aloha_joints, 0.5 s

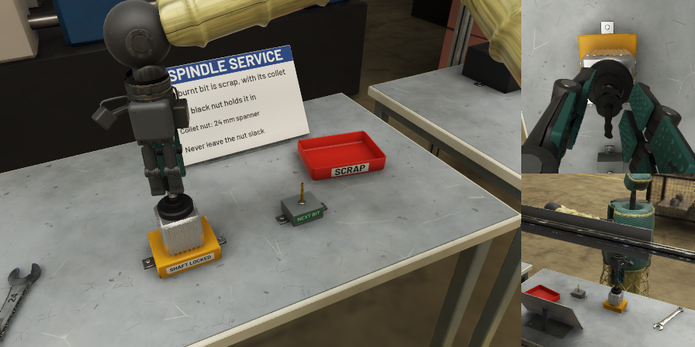R joints 123 36 65 106 -66 -79 -167, 704 -102 180, 1 1 -100, 75 -66 0, 36. Torso joints 566. Base. Camera 203 180 568, 58 -58 -58, -73 -68 -5
[2.142, 0.635, 1.129, 1.850, -1.155, -1.375, -2.912, 0.32, 0.566, 0.000, 0.000, 0.000]

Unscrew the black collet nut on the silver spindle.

[2.175, 0.618, 1.080, 1.844, -1.120, -1.350, -2.464, 0.32, 0.567, 0.000, 0.000, 0.000]
